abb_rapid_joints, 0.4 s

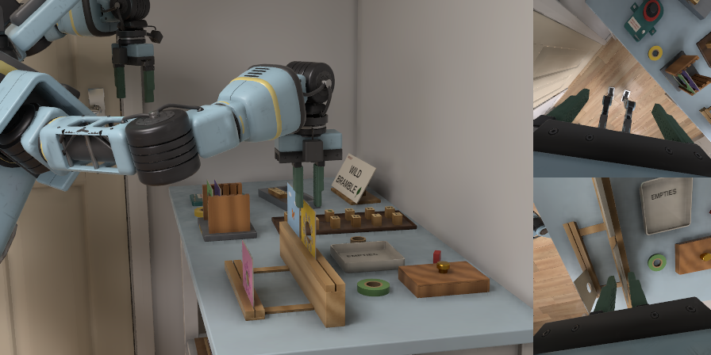R joints -12 93 57 92 93 -103 -53, 418 -586 963, 0 0 -100, 85 -53 0, 22. L joints 151 19 -91 88 -62 99 -109, 480 53 1091, 0 0 -100, 0 -100 0, 110. Torso joints 346. Base. Camera -550 -1553 1317, 65 72 -22, 74 -67 -2
T_ROB_R: MoveAbsJ [-11.8,93.4,56.5,92.0,93.1,-103.1,-53.3], vmax, fine, tool0;
T_ROB_R: g_MoveTo 21.6;
T_ROB_L: MoveAbsJ [150.7,18.6,-91.0,87.7,-62.3,99.2,-108.8], vmax, fine, tool0;
T_ROB_L: g_MoveTo 110.0;
Set_torso [345.9];
Set_base [0.0,0.0,0.0];

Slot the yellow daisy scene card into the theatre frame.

T_ROB_R: MoveAbsJ [-12.5,92.7,55.5,92.7,92.6,-101.2,-53.3], vmax, fine, tool0;
Set_base [0.1,0.0,0.0];
